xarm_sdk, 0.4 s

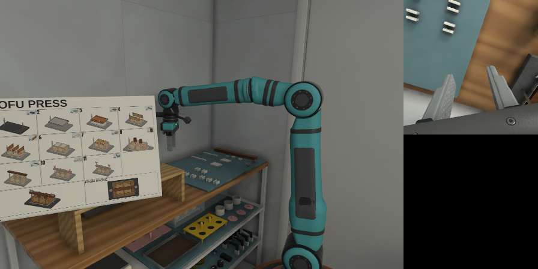R 629 209 165, 5 -5 -100, -63 77 -7, 44. Base. Camera -340 890 489, 73 -65 -22, -66 -75 1
arm.set_servo_cartesian([628.6, 208.9, 165.0, -176.0, 0.2, -140.6])
arm.set_gripper_position(339)
base.move(0.0, 0.0, 0.0)

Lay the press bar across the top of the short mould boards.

arm.set_servo_cartesian([637.4, 89.3, 149.8, -173.6, 0.3, -148.5])
arm.set_gripper_position(362)
